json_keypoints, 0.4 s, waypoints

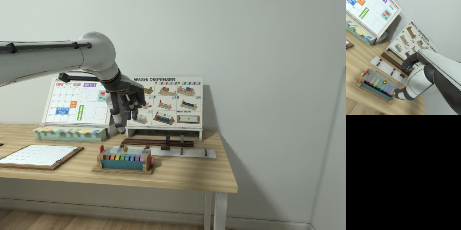R 589 -10 977, 20 -7 -98, 98 7 19, 82, tips 21 14 177, 34 118 178, 9 118 178, -14 57 94, -30 55 84. Base. Camera -17 -298 1169, 95 18 -25, 18 -98 -1
{"arm": {"points": [565.2, -1.1, 1094.7, 538.8, -13.5, 967.7, 638.7, -6.5, 987.1], "thumb": [21.1, 14.4, 176.7], "index": [34.0, 117.8, 178.5], "middle": [9.3, 117.7, 178.1], "ring": [-14.2, 56.7, 93.5], "little": [-30.3, 55.3, 84.5]}, "base": [0.0, 0.0, 0.000]}

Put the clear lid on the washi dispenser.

{"arm": {"points": [553.4, -5.6, 1109.1, 535.1, -21.1, 981.0, 633.2, -13.3, 1006.4], "thumb": [21.1, 14.5, 176.7], "index": [33.9, 118.0, 178.5], "middle": [9.2, 117.0, 178.1], "ring": [-14.3, 56.7, 93.6], "little": [-29.9, 55.3, 84.4]}, "base": [0.0, -0.3, 0.001]}
